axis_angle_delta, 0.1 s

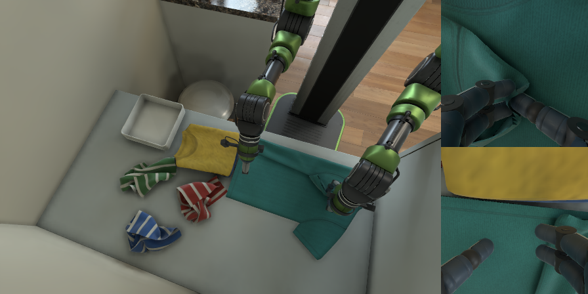R 572 -203 59, 0 0 -100, -96 -30 0, 40, tips 0 -29 146, 12 28 146, -12 28 147. L 558 100 29, -32 -2 -95, 95 4 -32, 0, tips 0 5 141, 12 -8 144, -12 -7 144. Base. Camera 829 -139 831, -32 -20 -93, -43 90 -5

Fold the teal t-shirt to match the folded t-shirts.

right position: 0.0 0.0 0.0; gripper: 4.1; thumb: 0.0 0.0 0.0; index: 0.0 0.0 0.0; middle: 0.0 0.0 0.0
left position: 0.3 0.0 -0.1; rotation: 0.08 0.92 -0.39 1.3; thumb: 0.0 -1.9 -1.1; index: 0.0 1.7 -0.8; middle: 0.0 1.7 -0.8
